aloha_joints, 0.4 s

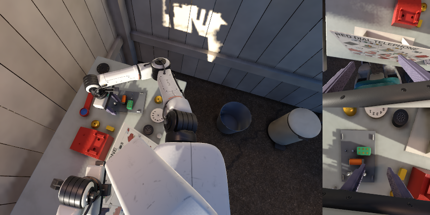R joints 27 67 -27 101 -106 105 34, 369 -429 96, -17 1 -99, 21 98 -2, 64. L joints 111 8 -83 106 -67 94 -80, 302 -33 318, 0 0 -100, 0 -100 0, 128. Torso joints 389. Base. Camera 103 -60 1058, 2 -36 -93, -100 -3 -1
[1.944, 0.140, -1.441, 1.851, -1.163, 1.635, -1.393, 1.00, 0.476, 1.162, -0.468, 1.769, -1.842, 1.830, 0.593, 0.50, 0.389, 0.000, 0.000, 0.000]

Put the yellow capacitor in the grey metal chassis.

[1.945, 0.140, -1.441, 1.851, -1.163, 1.635, -1.393, 1.00, 0.584, 1.025, -0.613, 1.924, -1.968, 1.776, 0.981, 0.24, 0.389, 0.000, 0.000, 0.000]
